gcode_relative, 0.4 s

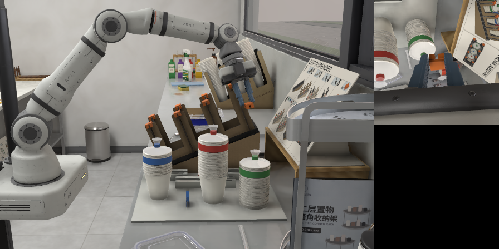R 730 84 296, 30 -38 -88, 95 21 23, 23. Camera 602 -1214 573, -5 96 -26, 100 5 -1

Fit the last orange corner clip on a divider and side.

G91 G1 X-23.1 Y65.3 Z47.4 A1.7 B-3.8 C-5.2 S0.0
